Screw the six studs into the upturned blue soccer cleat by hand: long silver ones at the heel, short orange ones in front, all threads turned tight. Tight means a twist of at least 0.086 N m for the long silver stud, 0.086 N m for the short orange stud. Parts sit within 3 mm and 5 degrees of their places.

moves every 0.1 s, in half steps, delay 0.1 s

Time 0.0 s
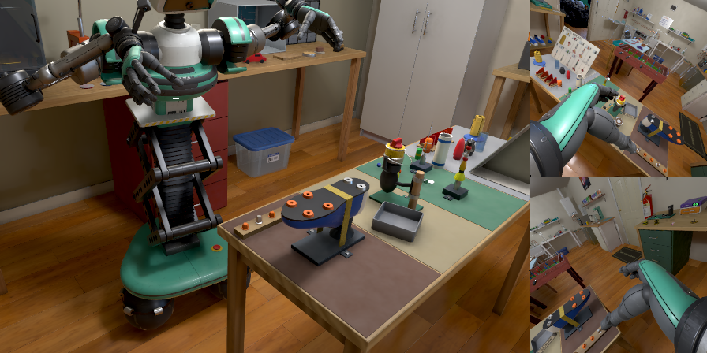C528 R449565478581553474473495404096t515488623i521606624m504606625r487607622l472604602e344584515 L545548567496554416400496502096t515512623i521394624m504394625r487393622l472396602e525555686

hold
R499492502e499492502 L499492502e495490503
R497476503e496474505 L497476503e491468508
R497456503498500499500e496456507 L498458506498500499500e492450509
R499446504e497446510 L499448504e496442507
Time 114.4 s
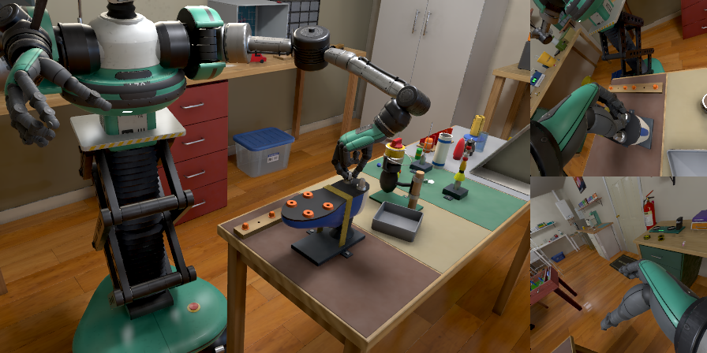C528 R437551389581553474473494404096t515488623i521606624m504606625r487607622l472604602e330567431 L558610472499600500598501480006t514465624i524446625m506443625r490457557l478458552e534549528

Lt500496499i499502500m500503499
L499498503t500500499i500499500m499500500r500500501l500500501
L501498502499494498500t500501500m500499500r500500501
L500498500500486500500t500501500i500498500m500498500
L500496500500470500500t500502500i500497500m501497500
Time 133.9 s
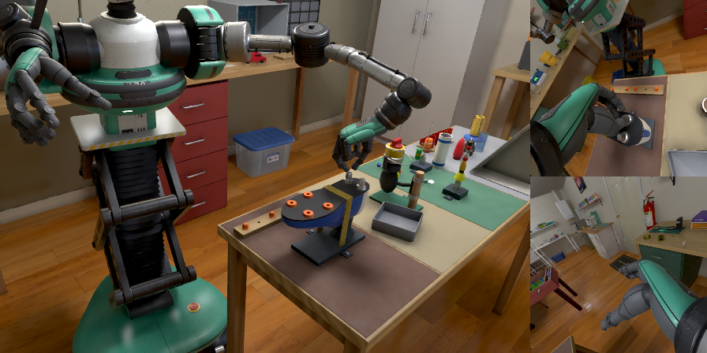C528 R437551390581553474473494404096t515488623i521606624m504606625r487607622l472604602e329567431 L558604473499600500599501485009t523465624i523438625m505444624r490457556l478458551e535546532

L474468543502454499500t493510500m501489501r500501505l501502506e511482605
L463482559500442500500t495506501m501494501r500501503l500501503
L458502566500436500500m501497501r500502503
L457520564500434500500r500502503l500500502
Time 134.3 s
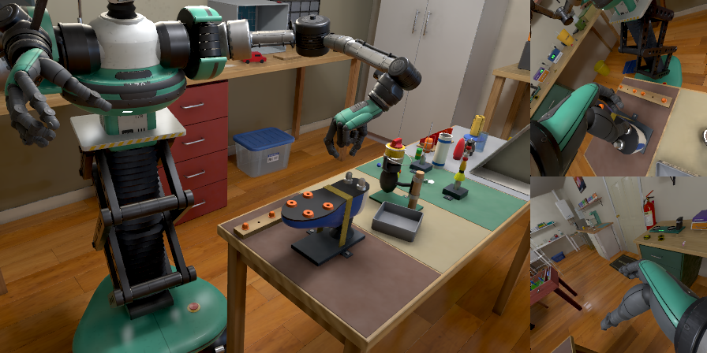C528 R437551389581553474473494404096t515488623i521606624m504606625r487607622l472604602e329567431 L552599482500600500598500520030t516476624i523431625m506431625r490459561l478460556e536546558

L461538558501434502500t499500500r500501503
L465550549499434503500
L471560542498434501500r500499501l501500502
L475568536500434500500r500499501
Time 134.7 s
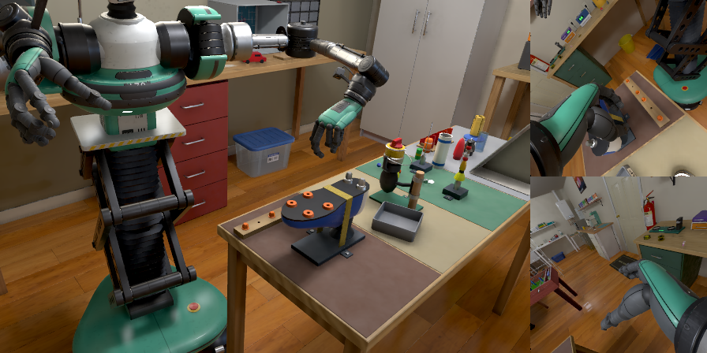C528 R437551390581553474473494404096t515488623i521606624m504606625r487607622l472604602e329567431 L544607493500600500578500563031t515476624i523431625m506430625r490461564l478460558e528555582

L479570532500434500500r500499501
L482572528500434500500l500501501e447530566
L484572523500434500500r500500501
L486570517500434500500
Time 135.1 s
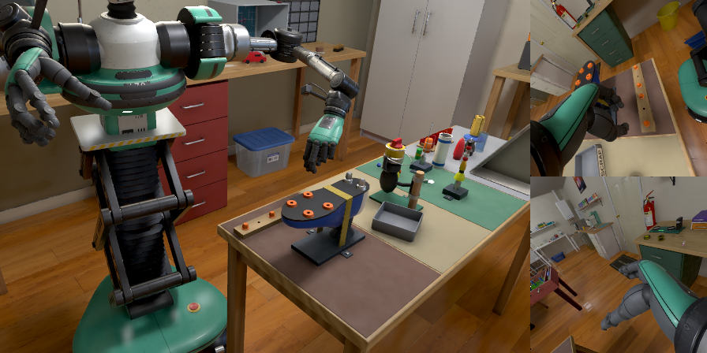C528 R437551390581553474473494404096t515488623i521606624m504606625r487607622l472604602e329567431 L541621499500600501545500589031t515476624i523431625m506430625r490460565l479460559e520560593

L489564514500440500500
L494552507500450500500
L497538503498464501500e489500510
L498524501500476500500
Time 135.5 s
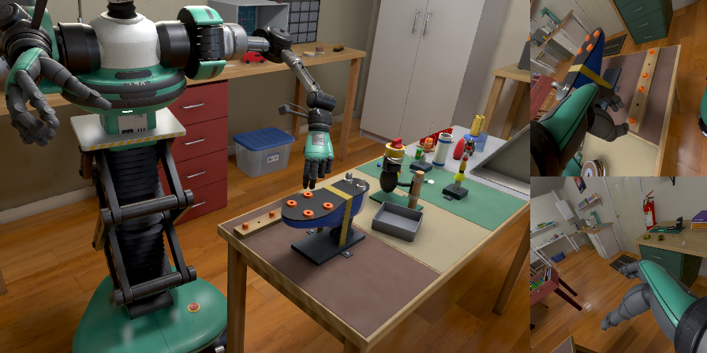C528 R437551390581553474473494404096t515488623i521606624m504606625r487607622l472604602e329567431 L539634502499600501504499600031t515476624i523431625m506430625r490460566l478461560e514560600

L500512500499488498500
L498508501
L500504500500498500500
hold
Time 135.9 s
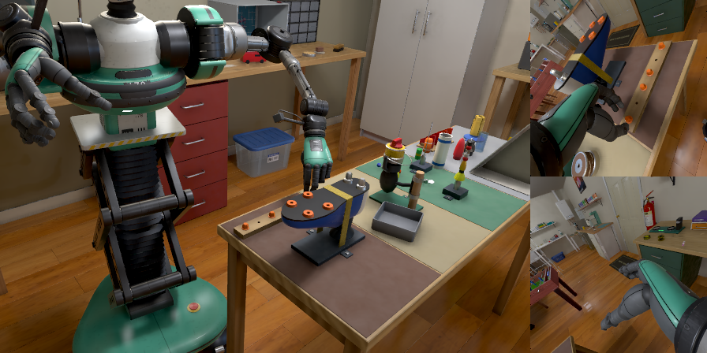C528 R437551390581553474473494404096t515488623i521606624m504606625r487607622l472604602e329567431 L538638502500600500493500600031t515476624i523431625m506430625r490460566l478461560e513560600

hold
hold
L501514502t500495500i500503501m500505500
L501528502
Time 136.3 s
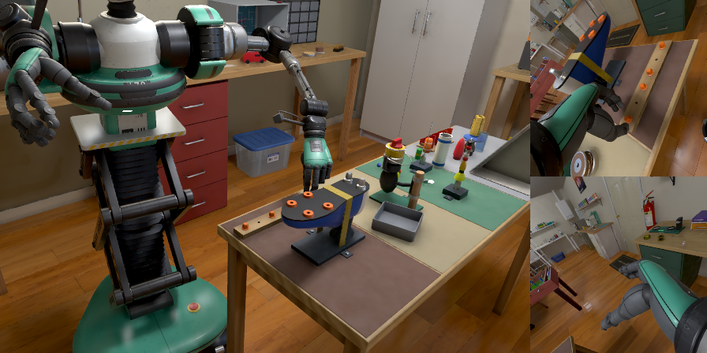C528 R437551390581553474473494404096t515488623i521606624m504606625r487607622l472604602e329567431 L538639502499600500492500600029t515476624i523431625m506431626r490460566l478461560e514560600

L501530502t500495500i500504500m500506500e516490486
L501524502t500495500i500506500m500506500e514488487
L500516500i500506500m500506500e511490490
L500508500t500496500i500505500m500506500e508492494
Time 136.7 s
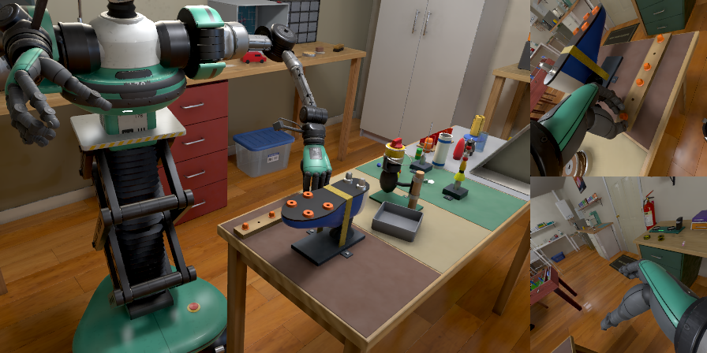C528 R437551389581553474473494404096t515488623i521606624m504606625r487607622l472604602e329567431 L539644502499600500492500600016t515469624i523437626m506439626r490460566l478461560e516558598

Lt500496500i500506500m500506500
Lt499496500i500506500m500504500
Lt499500500i500503500m500502500
Lt500495498i500502499m500503498r500500499l501500499
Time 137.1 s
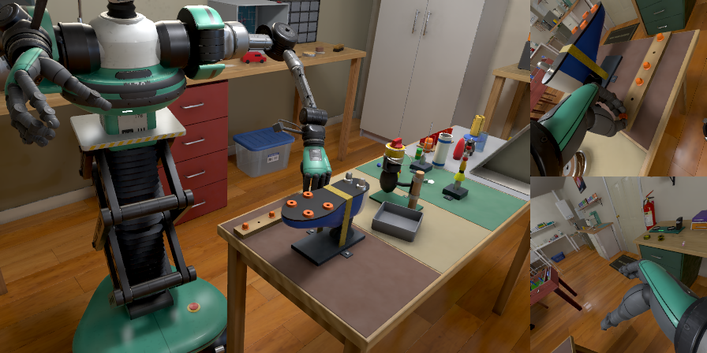C528 R437551390581553474473494404096t515488623i521606624m504606625r487607622l472604602e329567431 L539644502499600500492500600009t515467625i524443626m507443626r490460566l478461560e517557597

L498494501t501490497i499503498m499505497r500500497l501500497
L498486501t501488496m499506497
L500472500i499504498m499507497r500500497
L500464500r500500497l501500497
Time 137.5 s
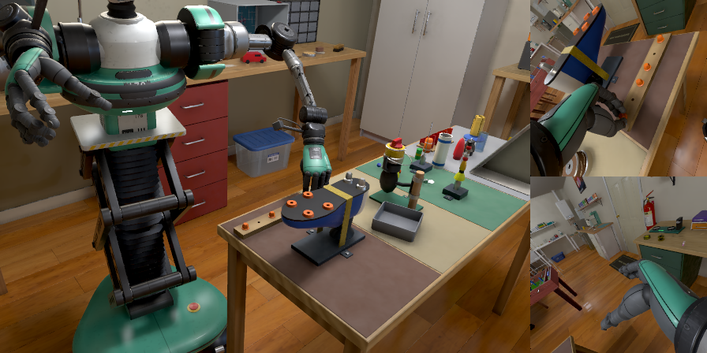C528 R437551390581553474473494404096t515488623i521606624m504606625r487607622l472604602e329567431 L539642502500600500492500600007t516465624i523444625m506443625r490460563l479461557e516557598

L500474500
Lt500490497r500500497
L500498500r500500497l500500498
hold
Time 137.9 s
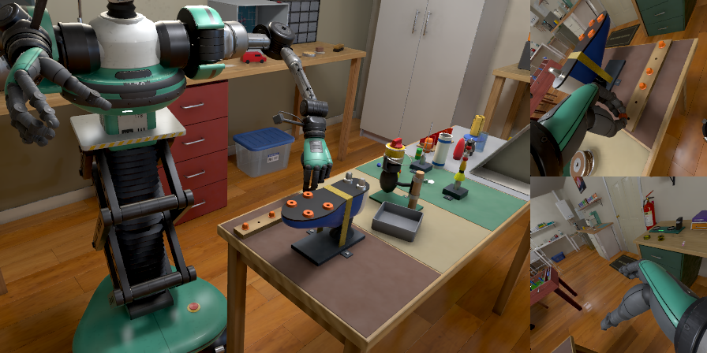C528 R437551390581553474473494404096t515488623i521606624m504606625r487607622l472604602e329567431 L539638502499600500492500600007t516465624i523444625m506443625r490460560l479461555e515557599

L500496500
L499482498500494500500r500499498l500499498
L500464496500484500500
L501446488500470500500
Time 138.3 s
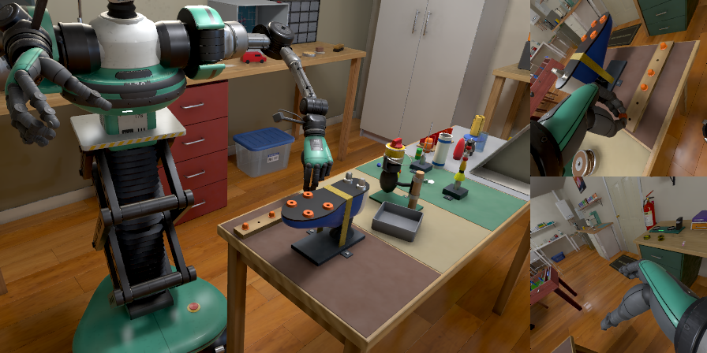C528 R437551390581553474473494404096t515488623i521606624m504606625r487607622l472604602e329567431 L539635502499600500487500599007t516465624i523444625m506444625r491460557l479460552e513557601

L500434480500458500500r499499499l500499499
L500426471499444498500t500489497
L502420462499434498500t500487496i499505499m500508497r499498499
L502418453499428498500t500486495m500508496l500499500
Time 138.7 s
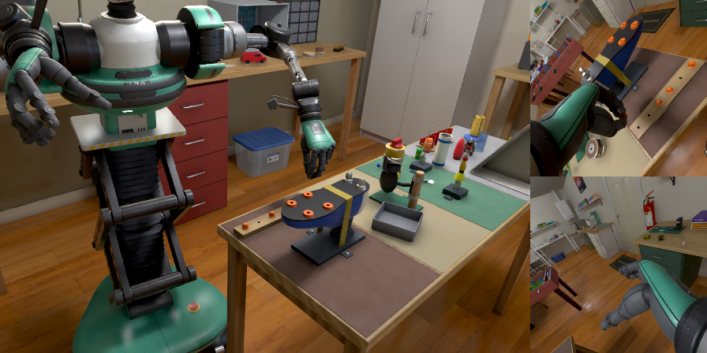C528 R437551390581553474473494404096t515488623i521606624m504606625r487607622l472604602e329567431 L539620497500600500452500588006t516465624i523444625m506443626r490459556l478459551e514557601

L505420449499426498500t500485495i499506498m500509496
L503426441501426497500r500499499
L504434432501428497500t500486495
L504450423501428497500
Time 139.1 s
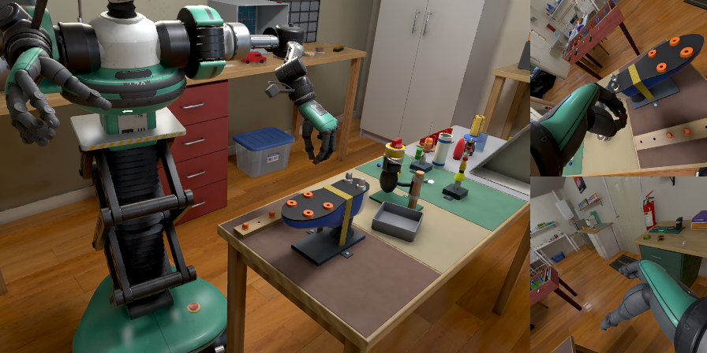C528 R437551390581553474473494404096t515488623i521606624m504606625r487607622l472604602e329567431 L540604485502600500414502552006t515465624i523445625m506443626r490457556l478458551e527554583

L502464415501428497500e563456336
L502478409504428498500e542454324
L505486405503428497500e518458320
L502498404503428497500
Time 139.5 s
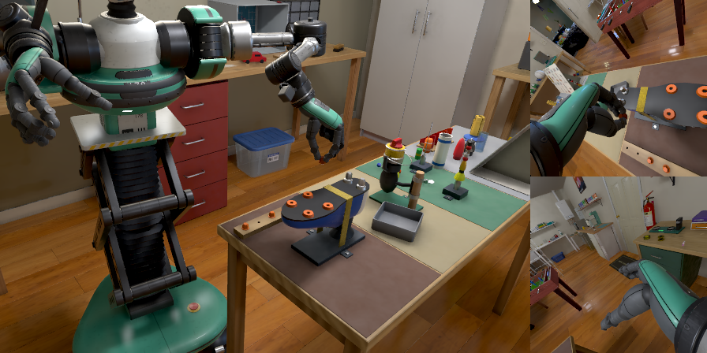C528 R437551390581553474473494404096t515488623i521606624m504606625r487607622l472604602e329567431 L541599469503600502400503509006t515465624i523445625m506443626r490457556l478458551e536547558

L503502406503428497500
L502506409502428499500e461484350
L501508418501430497500e445476358
L502510433501440497500e441476382
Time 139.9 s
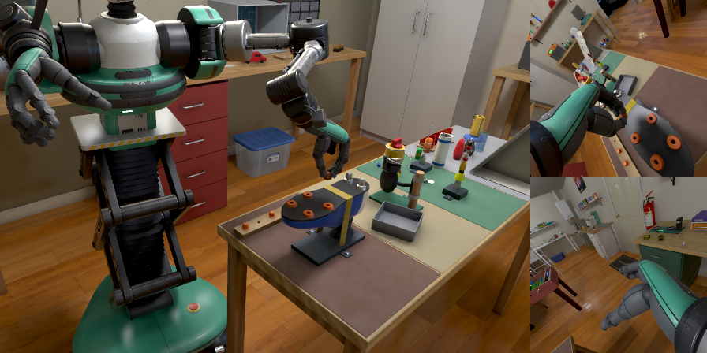C528 R437551389581553474473494404096t515488623i521606624m504606625r487607622l472604602e329567431 L541600448502600506412505452006t515465624i523445625m506443626r490457556l478458551e529542516

L502514448499454498500e447486414
L504514471499470498500t501485495i500504499m499510495e464496446
L504512489499482498500e480500472
L502510499e491500486
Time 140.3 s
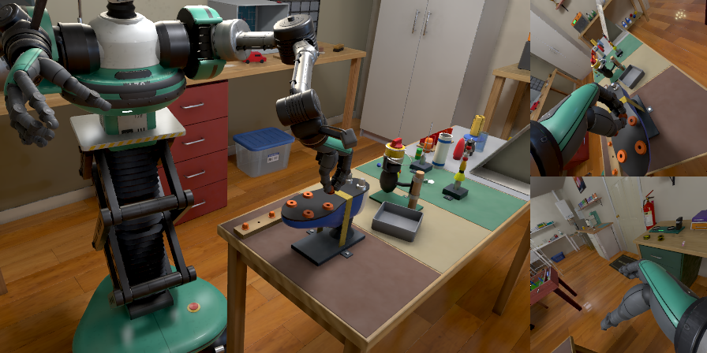C528 R437551389581553474473494404096t515488623i521606624m504606625r487607622l472604602e329567431 L542603441502600507426506433006t515465624i524445625m506443626r490457556l478458551e522540504

L500504500500498500500t501490497i499502499m500508496
L500500500
L500502500
hold
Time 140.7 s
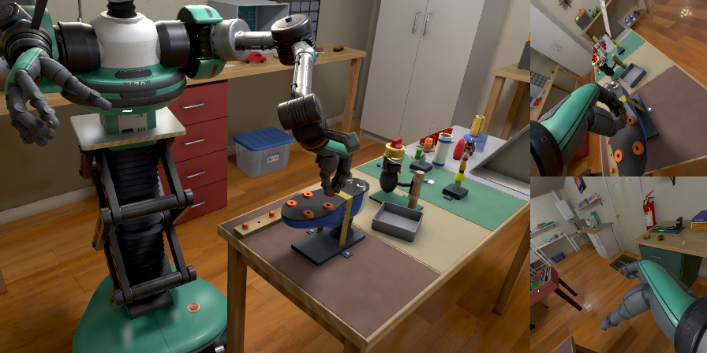C528 R437551390581553474473494404096t515488623i521606624m504606625r487607622l472604602e329567431 L542604441502600507428506431006t515465624i523444625m507443626r490457556l478458551e520540502

hold
hold
L499500503
L498506501
L498510501
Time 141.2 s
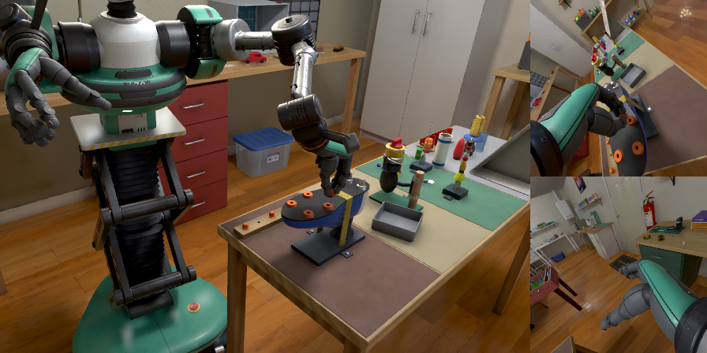C528 R437551390581553474473494404096t515488623i521606624m504606625r487607622l472604602e329567431 L542604441502600507427506431006t515465624i523445625m507443626r490457556l478458551e520540503

L498512501
L498510501
L500510500
L500510500
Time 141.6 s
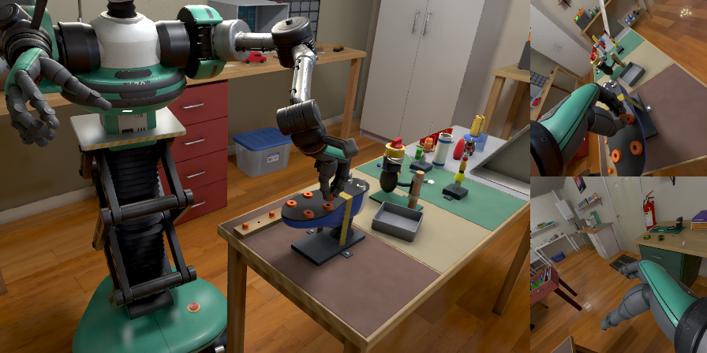C528 R437551389581553474473494404096t515488623i521606624m504606625r487607622l472604602e329567431 L541607441502600507427506432006t515465624i523445625m507443626r490457556l478458551e520541502

L500512500
L500512500
L500510500
L501506502
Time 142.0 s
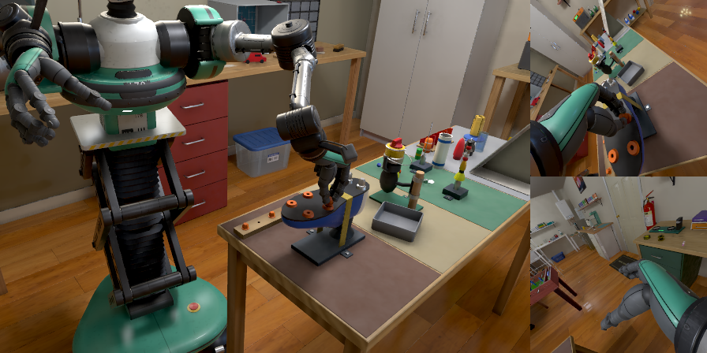C528 R437551390581553474473494404096t515488623i521606624m504606625r487607622l472604602e329567431 L541609441502600507427506431005t516464624i523445625m507444626r490457556l478458551e520543502

L500498500t500495499i500499500m499506497r500500501
Lr500500502l501501502
L500500500r500501503
Li500502499r500501503l501501502
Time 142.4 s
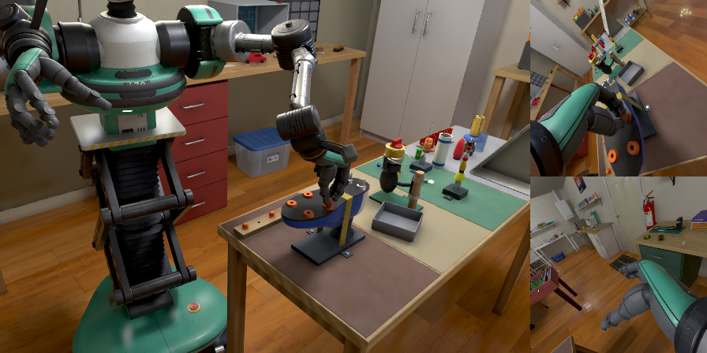C528 R437551389581553474473494404096t515488623i521606624m504606625r487607622l472604602e329567431 L541609441502600507427506431005t516464624i523444625m506444625r490458558l479459553e520543502

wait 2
L501502502
L501504502
hold
Ll500500501
Li500500501
Lr500500501
L500504500500502500500
L498504501500514500500
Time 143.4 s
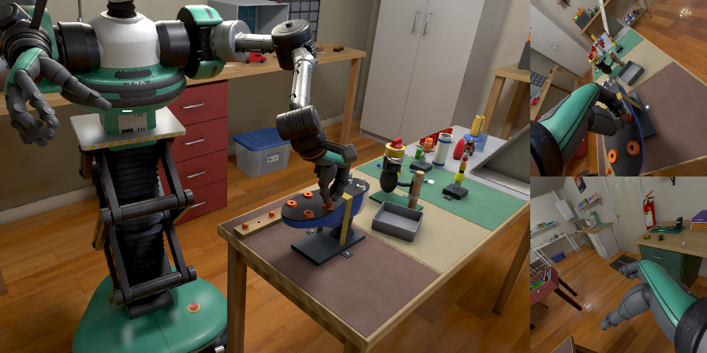C528 R436551390581553474473494404096t515488623i521606624m504606625r487607622l472604602e329567431 L541609441502600507427506432005t516464624i523445625m506444625r490459560l478460554e521543502

L498504501500530500500
L500504500500540500500
L501502502498542501500
L499500503498538501500
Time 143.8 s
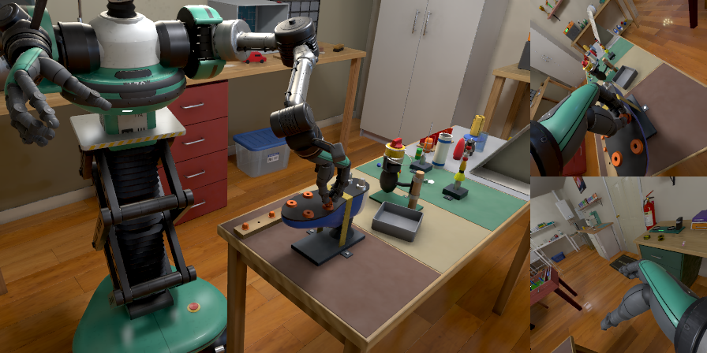C528 R436551390581553474473494404096t515488623i521606624m504606625r487607622l472604602e329567431 L541609441504600506415506448005t516464624i523445625m506444625r490459560l478460555e524541507

L500498500500532500500
L500496500500524500500t498495498i499501499m500504498
L500496500500518500500
L500496500t498493498i500503499m500505498e502488508
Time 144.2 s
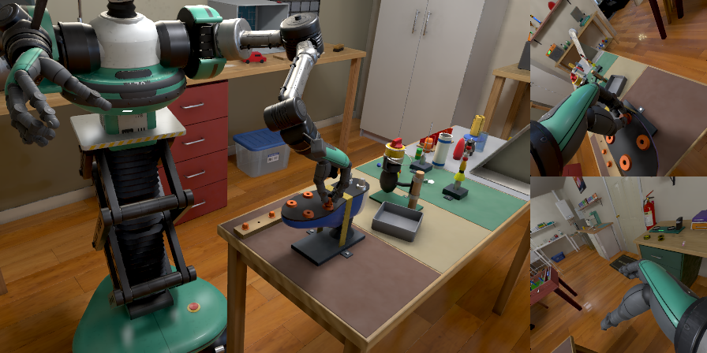C528 R437551390581553474473494404096t515488623i521606624m504606625r487607622l472604602e329567431 L541609441504600505406506465005t517464624i523445625m506444625r490459560l478460555e526539511

Lt499492498m499506498r500500499l501500499
Lt499491497m499507497r500499498l500499498
Lt499493498r500499497
Lt499495498m500506497l500499498
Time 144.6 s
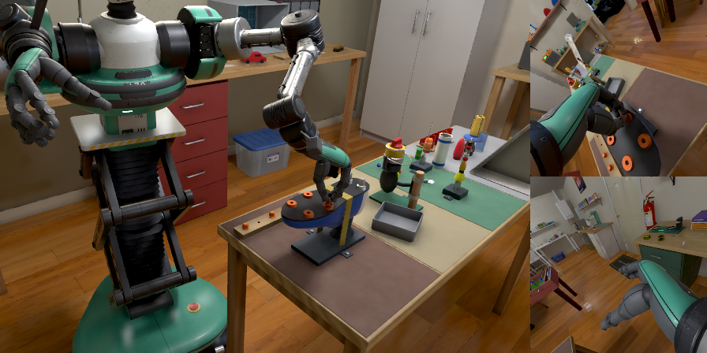C528 R437551389581553474473494404096t515488623i521606624m504606625r487607622l472604602e329567431 L541608441505600504405506469001t516462624i523448624m506445626r490458559l478459553e526538512

L500502500t499496499i500499500
hold
L500502500t500495498m500504498
Lt500494498m500505498
Lt500493498i500501500
Lt500491498i499502500m500506498r500499499
L500502500501504502500t500489497i499503499m499507497l500500499
L500504500499516503500
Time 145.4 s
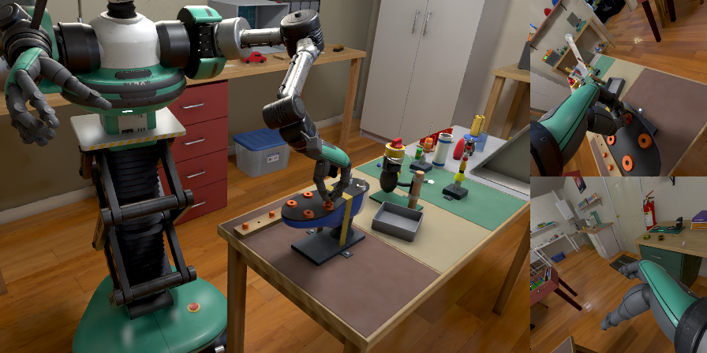C528 R437551390581553474473494404096t515488623i521606624m504606625r487607622l472604602e329567431 L541608441505600505405506469001t516462624i523448624m507445626r490457557l478458552e526538512

L501504502497532503500t500491497
L501504502496554506500t500494498i500501500m500506498
L501506502496574506500t499496498i500500501m501505498
L501506502497590508500t499497499i500499501r500501501l501500501e529500586
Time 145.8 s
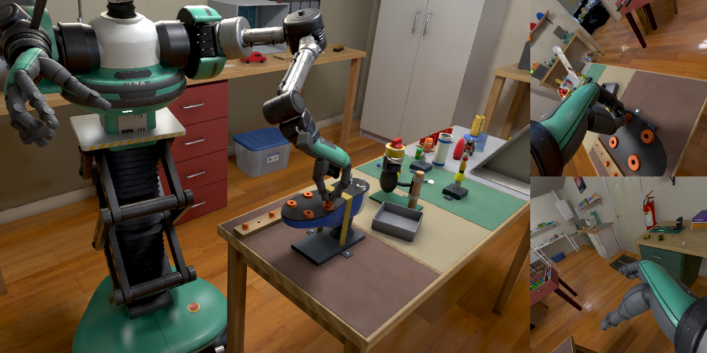C528 R436551390581553474473494404096t515488623i521606624m504606625r487607622l472604602e329567431 L541608441503600502400503497000t516461624i523448624m506445626r490457556l478458551e531538522

L501506502499598507500t499498499m500504498r500501502l501501502
L498506501498602505500t499498500i501497501m500503499r500501503l501501503
Re502500499 L498506501499602503500t499499500r500501503l500501503e515516584
L499504503499600503500r500501503l500501503
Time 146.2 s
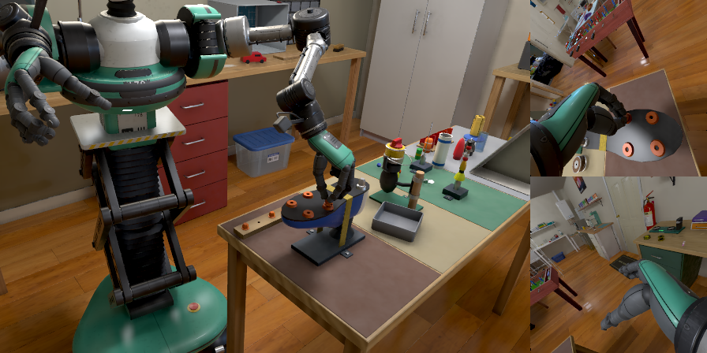C528 R437551390581553474473494404096t515488623i521606624m504606625r487607622l472604602e329567431 L541608441500600500421500562002t516463624i523448625m506444626r490458559l479459553e535539540

L499504503498596501500t499499500r500501503l500501503
L499506503498590501500r500501503
L499506503498582501500t499500500m500503499
L499504503498580501500r500500502l501500501
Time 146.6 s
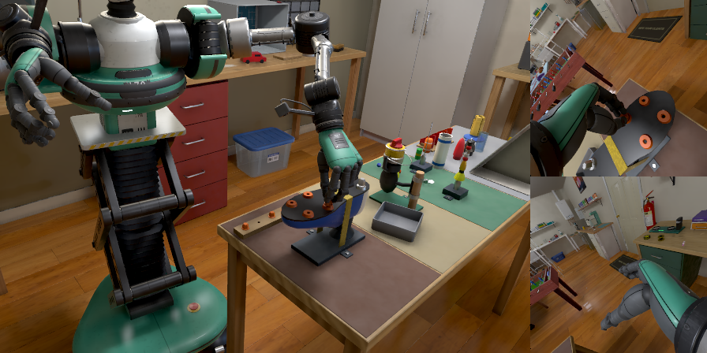C528 R437551390581553474473494404096t515488623i521606624m504606625r487607622l472604602e329567431 L541608441500600501476499597003t516463624i524446625m507444626r490459563l478461557e536543547

L501504502498582501500e503536492
L501504502500584500500l500500501
L501506502501590502500l500500501
L501506502501598502500
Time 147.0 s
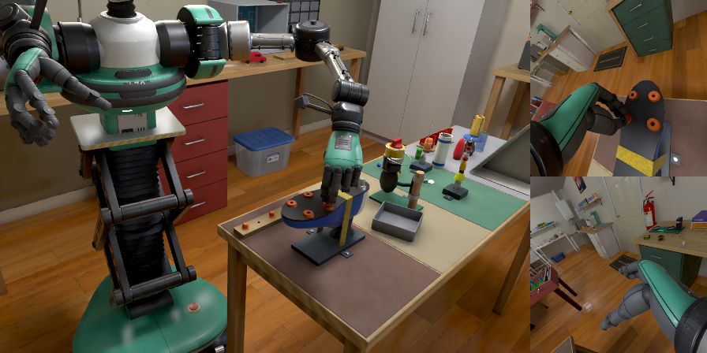C528 R436551390581553474473494404096t515488623i521606624m504606625r487607622l472604602e329567431 L541608441500600500526500597003t516463624i524446625m507444627r490459564l479461557e537548545

L501504502499602503500
L501504502498604501500
L501504502498604501500
L501504502500600500500
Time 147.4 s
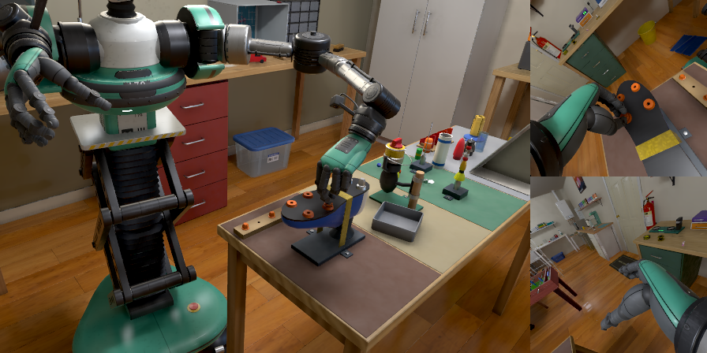C528 R437551390581553474473494404096t515488623i521606624m504606625r487607622l472604602e329567431 L541608441500600500582500557003t516463624i524445625m507444627r490459564l479461558e534553529

L501504502501570502500
hold
hold
hold
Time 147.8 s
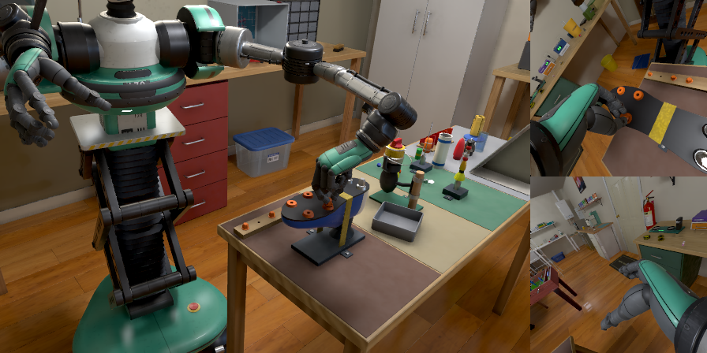C528 R436551389581553474473494404096t515488623i521606624m504606625r487607622l472604602e329567431 L541608441499600500599501511004t516464624i524445625m507445626r490459564l479461558e528555512

L501500502500500500500
hold
hold
hold
L500500500
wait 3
L501502502
L501502502502496499500m500501500
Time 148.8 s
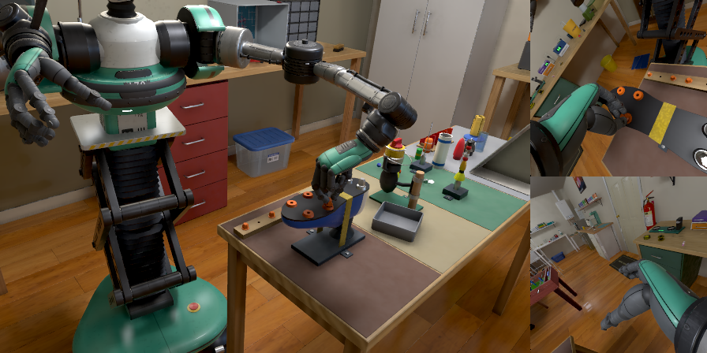C528 R437551390581553474473494404096t515488623i521606624m504606625r487607622l472604602e329567431 L541608441499600499599501511004t516464624i524446625m507444627r490459564l479461558e528555512

L501502502502490499500t500501500m500499500
L501502502500480500500i500498500m500498500
L501502502500462500500t500503500i500497500m500498500
L500500500500440500500t500503500i500496500m500497500
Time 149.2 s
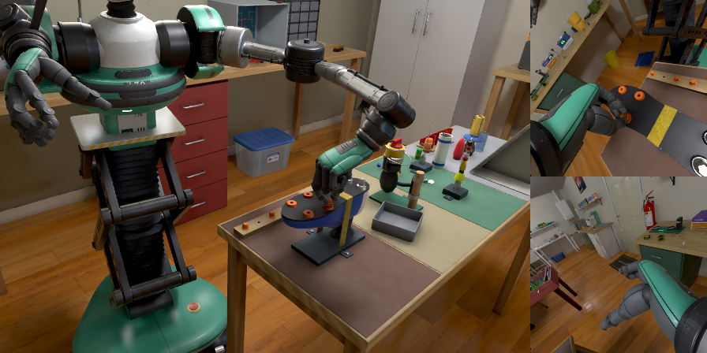C528 R437551389581553474473494404096t515488623i521606624m504606625r487607622l472604602e329567431 L541609441499600500596500526006t516465624i524444625m507443626r490459564l479461558e530555518

L500500500500416500500t500506500i500494500m500493500e534492597
L499500503500398500500t500506500i500492500m500490499r500500501l500500501
L499498503500392500500t499504500m500493499
L497496499499392498500m500498499r500501501
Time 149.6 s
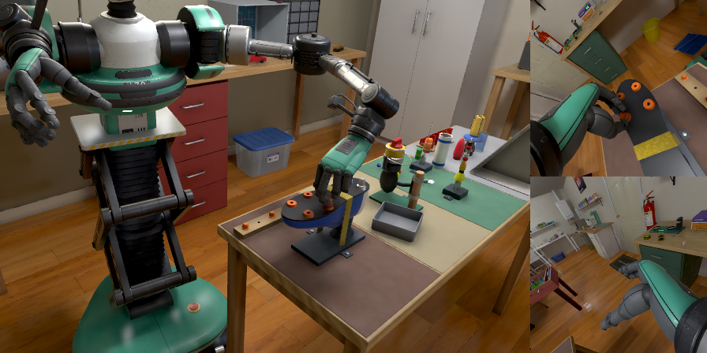C528 R437551390581553474473494404096t515488623i521606624m504606625r487607622l472604602e329567431 L542609442500600501559499581021t516471624i524436625m507434626r490459565l479461559e536553538

L497496497497402499500i500499500r500501501e504476566
L497498497497412499500
L497498499498416501500
L497500499500416500500
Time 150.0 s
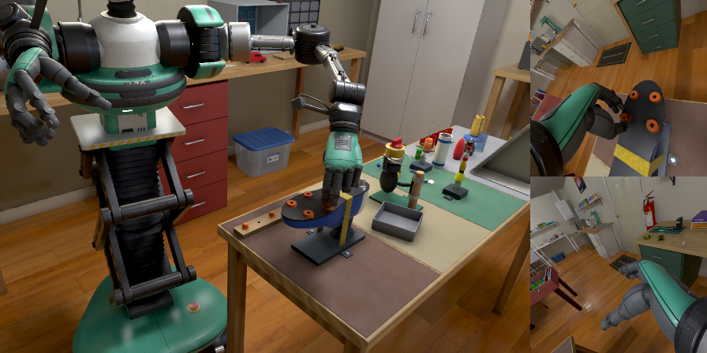C528 R437551390581553474473494404096t515488623i521606624m504606625r487607622l472604602e329567431 L541609441500600501505499600022t515471624i524435625m507435625r490460566l479461559e537549547

L499500498500416500500
L499500498500410500500
L501498497500400500500
L503498497502390499500
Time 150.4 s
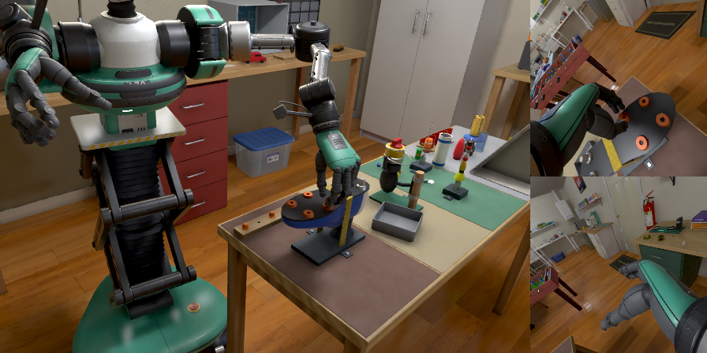C528 R437551390581553474473494404096t515488623i521606624m504606625r487607622l472604602e329567431 L541609441499600500438499578022t515471624i524435625m507435625r490460566l479461559e537548545

L503498497502388499500
L501500497502386499500
L502500499502386499500e475494399
L500500500504386498500
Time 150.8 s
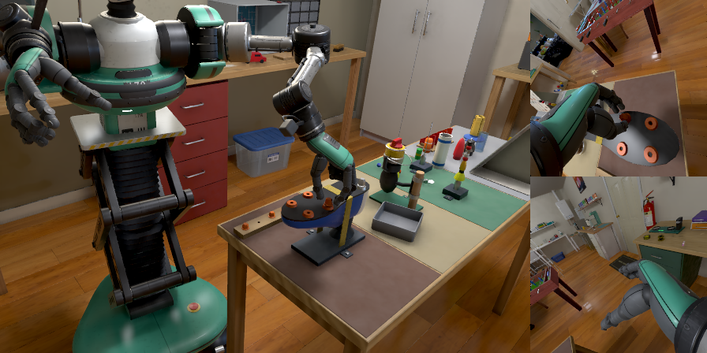C528 R437551390581553474473494404096t515488623i521606624m504606625r487607622l472604602e329567431 L541609441499600499402499519022t515471624i524435625m507435625r490460566l479461559e535547532

L500498500504388498500e461500401
L498502501504388500500
L500502500503388501500e450500411
L499504503503388501500e443484414
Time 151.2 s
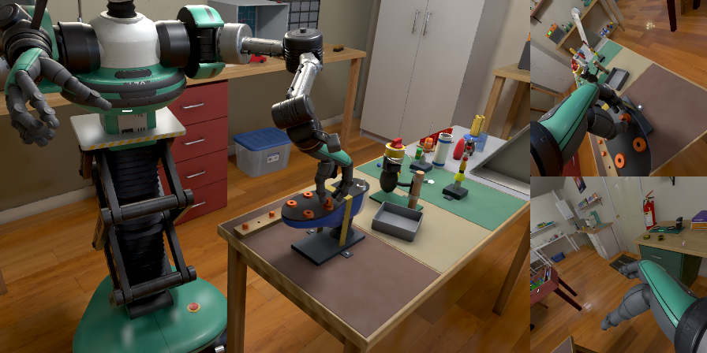C528 R437551389581553474473494404096t515488623i521606624m504606625r487607622l472604602e329567431 L542609441500600500418499443021t515471624i524435625m507435625r490460566l479461559e528548512

L501498502502388499500e439486420
L500496500500412500500e451498441
L500498500500454500500
hold
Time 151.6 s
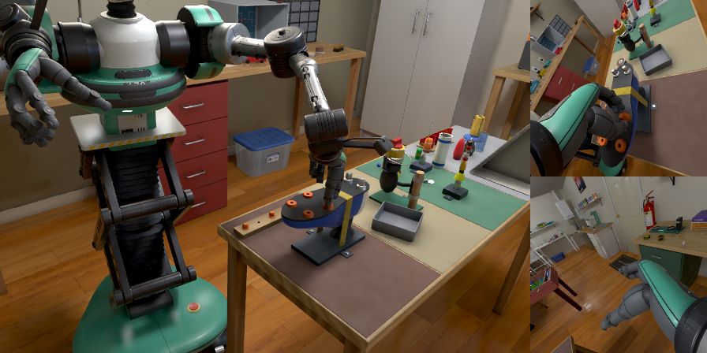C528 R437551389581553474473494404096t515488623i521606624m504606625r487607622l472604602e329567431 L542609441500600500473500404021t515471624i524435625m507435625r490460566l479461559e516546497

hold
hold
L500500500500504500500t500495500i500505500m500505500
L500500500500506500500
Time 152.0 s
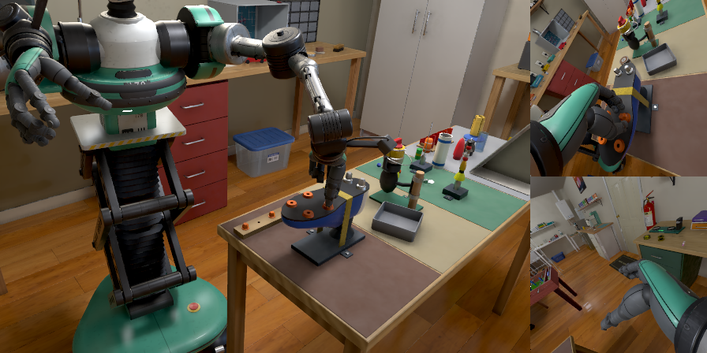C528 R437551390581553474473494404096t515488623i521606624m504606625r487607622l472604602e329567431 L542609441499600500475500403021t515471624i524435625m507435625r490460566l479461559e515546496

L500500500500506500500t500495500i500505500m500505500
L500500500500510500500t500495500i500505500m499505500
L500500500500528500500t500499500i500501500m499501500
L500500500500548500500t500495498i499502499m500503499r500500499
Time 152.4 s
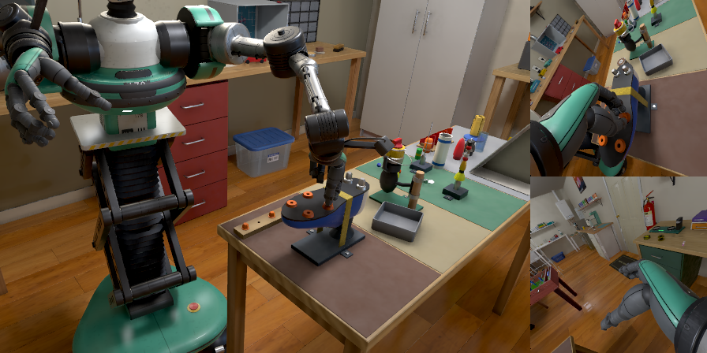C528 R437551389581553474473494404096t515488623i521606624m504606625r487607622l472604602e329567431 L542609441500600500468500405009t515465625i524442626m506441626r490460566l479461559e516546496

L500500500500576500500t501490496i499504498m500504497r500500497l500500497e531464547
L501500502498600501500t501491497m500504498l501500497
L499498503498612501500t500494498i500502499r500500497
L499500503500614500500t500496499i500500501m500503499r500500497l501499498e542466582
